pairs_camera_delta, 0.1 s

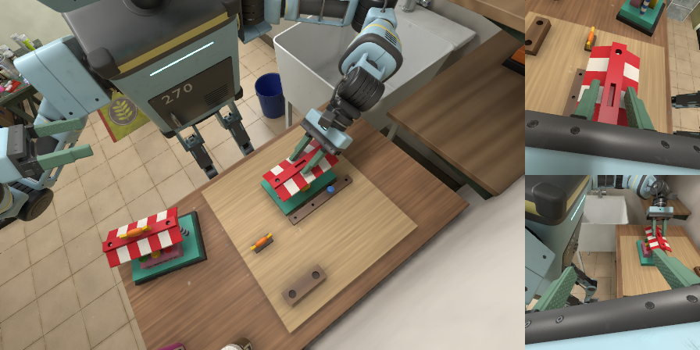R -351 -73 462, 80 -35 49, 60 53 -60, 110. L 94 -30 602, -53 72 45, -57 -70 43, 37. Base. Camera 682, -13 -44 -89

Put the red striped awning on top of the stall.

R: position x=+0 y=+0 z=+0 | L: position x=+0 y=+0 z=+0 rotation rx=+0.1 ry=+0.0 rz=+0.0 grip=+6
